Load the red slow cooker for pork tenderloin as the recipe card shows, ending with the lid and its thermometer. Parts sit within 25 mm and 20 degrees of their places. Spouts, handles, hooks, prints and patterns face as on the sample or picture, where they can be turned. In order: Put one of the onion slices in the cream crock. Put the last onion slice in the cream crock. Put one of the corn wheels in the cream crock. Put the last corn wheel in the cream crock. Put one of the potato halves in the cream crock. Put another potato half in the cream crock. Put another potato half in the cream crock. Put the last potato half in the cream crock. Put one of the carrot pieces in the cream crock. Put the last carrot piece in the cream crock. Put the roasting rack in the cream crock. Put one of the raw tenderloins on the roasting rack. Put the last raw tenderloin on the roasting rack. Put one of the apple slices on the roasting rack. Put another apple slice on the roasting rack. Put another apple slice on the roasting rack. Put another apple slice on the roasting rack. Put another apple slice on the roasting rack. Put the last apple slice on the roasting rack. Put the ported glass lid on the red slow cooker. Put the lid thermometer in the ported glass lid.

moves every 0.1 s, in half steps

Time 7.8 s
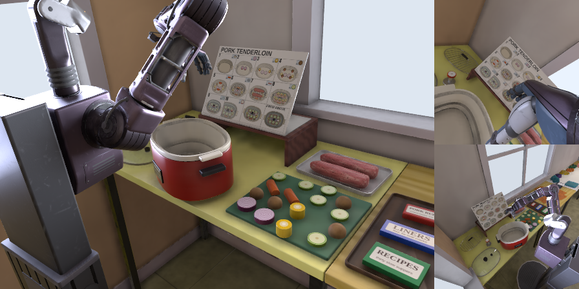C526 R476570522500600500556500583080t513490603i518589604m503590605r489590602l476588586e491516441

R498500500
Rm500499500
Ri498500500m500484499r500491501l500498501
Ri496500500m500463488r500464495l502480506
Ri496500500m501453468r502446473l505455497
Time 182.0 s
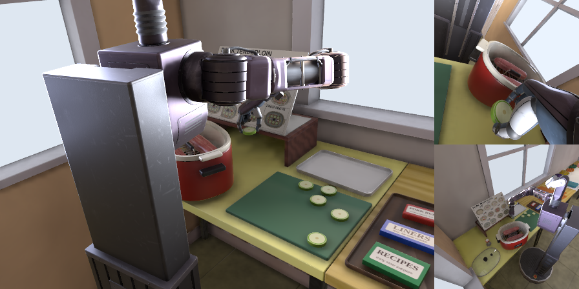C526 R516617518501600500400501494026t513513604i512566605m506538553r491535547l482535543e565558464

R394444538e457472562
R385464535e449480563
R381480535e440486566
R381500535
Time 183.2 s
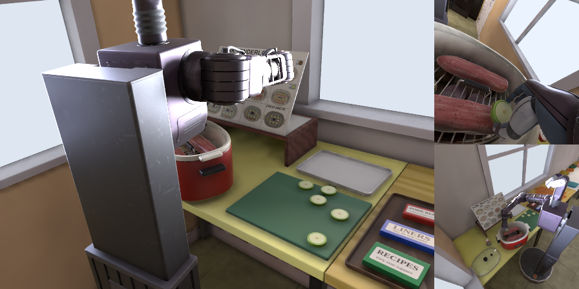C526 R472621533500600500400500494026t513513604i512566605m506538553r491535547l482535543e537561489

hold
hold
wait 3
R500498496
hold
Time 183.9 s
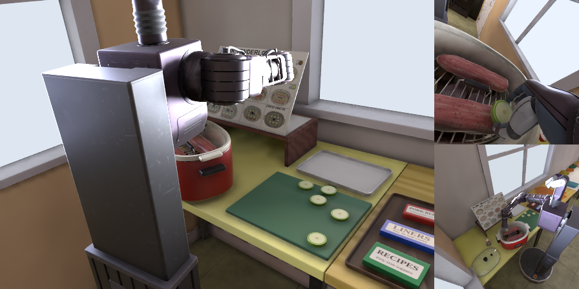C526 R472621533500600500400500494026t513513604i512566605m506538553r491535547l482535543e537562489

hold
hold
R498512498
R500526498
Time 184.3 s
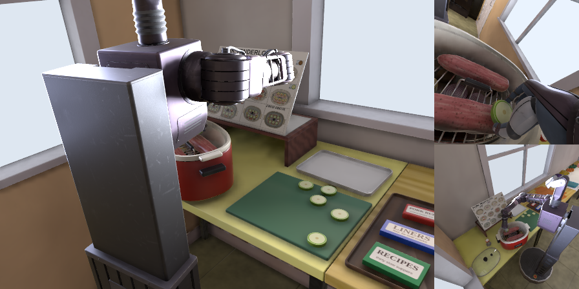C526 R472621533500600500400500494026t513513604i512566605m506538553r491535547l482535543e537562489

R500532498
R500526498t501509499i501491499r500501500
R498516498t500503500i500497500
Rt500499500i500501500r500499500
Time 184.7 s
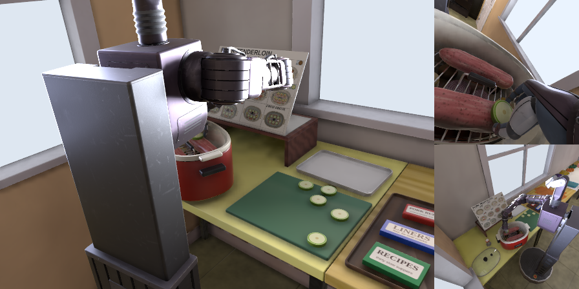C526 R472627533500600500400500494026t513513604i512566605m506538553r491536547l482535543e537565489

Rt500497500i500503500r500499500
Rt500495500i500505500
Rt500492500i500508500m500499504r500500503l500499501
Ri500506500m500500505r500499503l500498505
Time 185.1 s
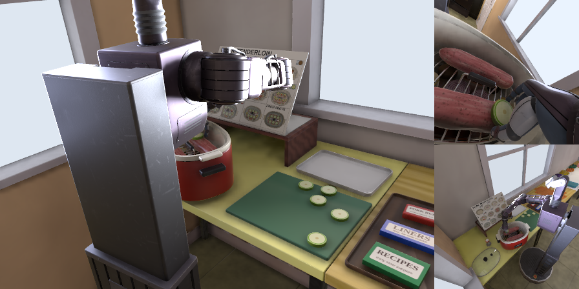C526 R472627533500600500400500494037t513506604i512573605m506537555r491535549l482534544e536566489

Rt500496500m500500506r500499506l500499504
Rt500499500m500500505
Rm500499504l501500501
Rr500500502l500500501
Rm499500502l500500501
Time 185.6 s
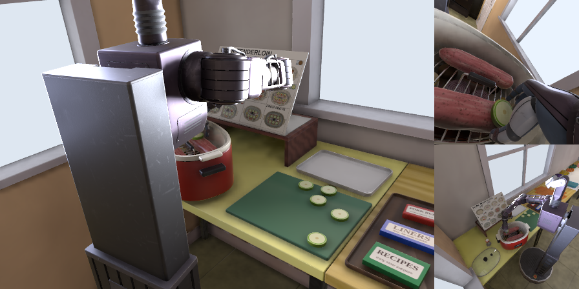C526 R472627533500600500400500494039t513504604i512575605m505536562r492534554l482533548e536566489

Rr500500502l500500501
Rm500500501l501500501
hold
Rl500500501
R500488498
R502468498
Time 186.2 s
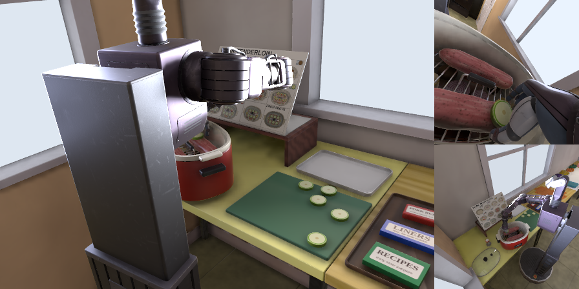C526 R472625533500600500400500494039t513504604i512575605m505536563r492534556l482533549e537565489

R509448491e524460495
R524434481500502500500
R544434464500504500500
R564444450500504500500
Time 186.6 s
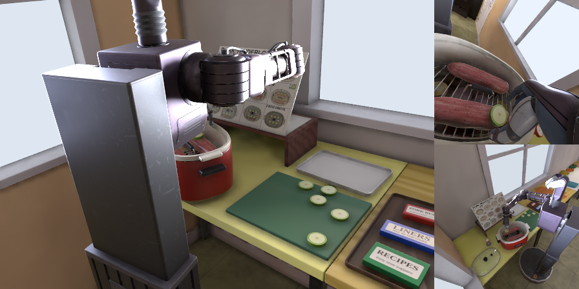C526 R478614528500600500400500496039t513504604i512575605m505536563r492534556l482533549e544557486

R581460439500506500500
R589474436500506500500e582476427
R595488436498506500500e578484418
R599496439498504500500e572494412
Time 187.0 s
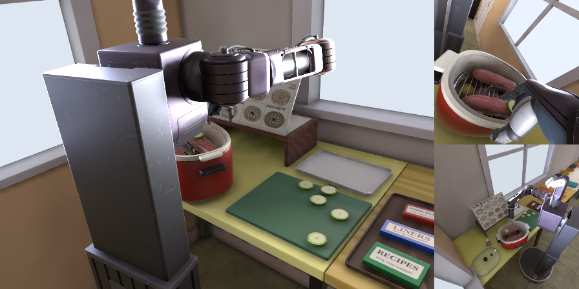C526 R496609516500600501400500500039t513504604i512575605m505536563r492534556l482533549e560552472

R602506447498504500500e562500414
R603516453498504498500
R603524457500504498500
R599534457500504500500
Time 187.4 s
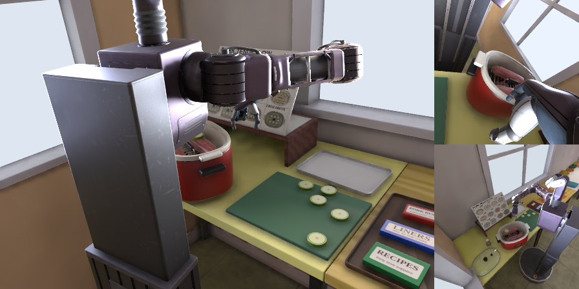C526 R517612507500600501400500503039t513504604i512575605m505536563r492534556l482533549e571553455

R597540456500504500500
R593546454e522518431
R591552452498502498500e516516437
R589554451e513516440
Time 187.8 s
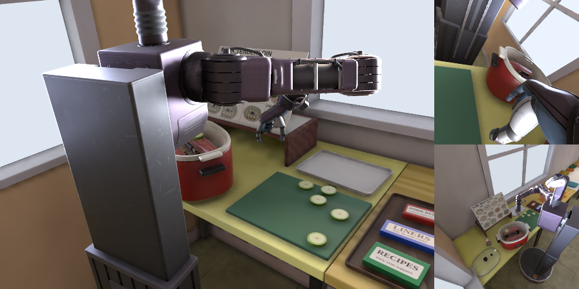C526 R536622498500600500400500505039t513504604i512575605m505536563r492534556l482533549e576558441

R587558451500502498500e509518444
R585560451500502498500e506518449
R579562454e501524464
R571566457500502500500e499526474
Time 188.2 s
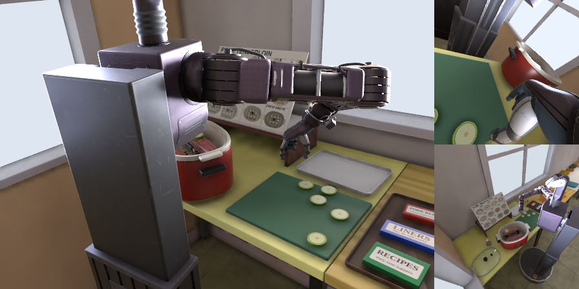C526 R553634488500600500400500506039t513504604i512575605m505536563r492534556l482533549e577562431

R556562465
R537550477500502498500
R517530490
R506516497
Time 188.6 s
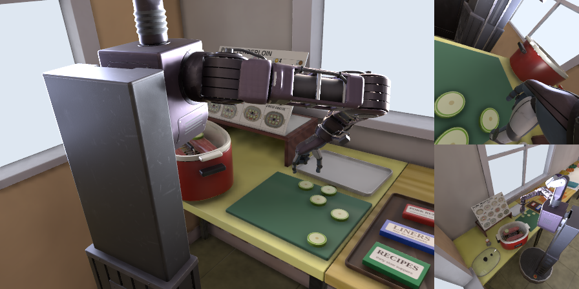C526 R560643484500600500400500507039t513504604i512575605m505536563r492534556l482533549e576566429

R500508500
hold
hold
hold
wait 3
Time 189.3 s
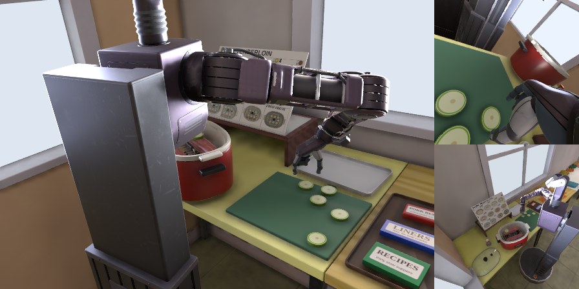C526 R560644484500600500400500507039t513504604i512575605m505536563r492534556l482533549e576566430

R496498500
hold
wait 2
R498518500
R498536502
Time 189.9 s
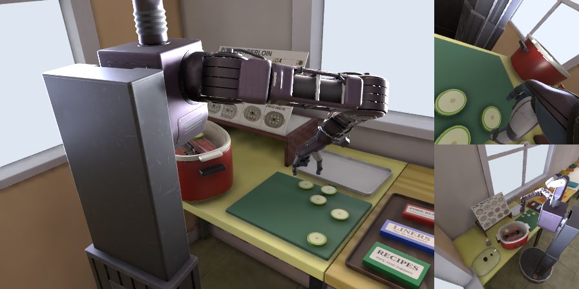C526 R560646484500600500400500507039t513504604i512575605m505536563r492534556l482533549e576567430

R496544502
R498540500t500501500i500499500
R498538500t500506500i500494500m500500499r500500499l501500500
R498532498t500501500i500499500m499500500
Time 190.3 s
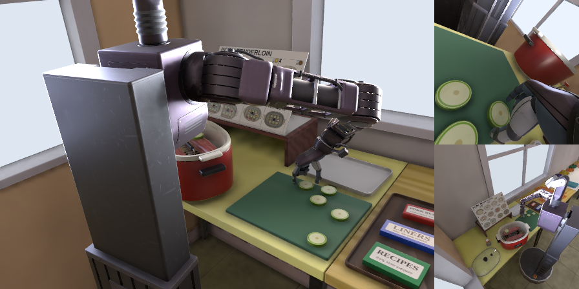C526 R560654485500600500400500507035t513506604i512572605m505536562r492534555l482533549e574572433

R496520500t500506500i500495500m500500499
Rt500499500i500501500m500500501
hold
Rt500504500i500495500
hold
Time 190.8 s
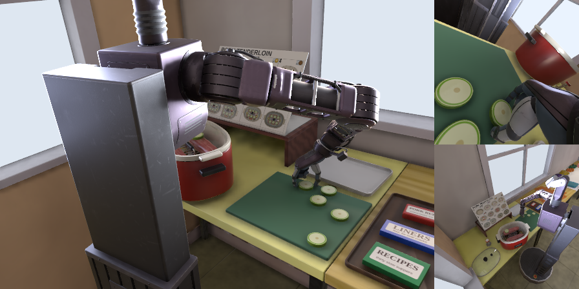C526 R560656485500600500400500507034t513507604i512571605m505536563r492534555l482533549e574574433

Rm500500499
Rt500504500i500495500
Rt500502500i500498500
Rt500506500i501493500m500500499
Rt501511499i502489499m500500497r500500497l500500498
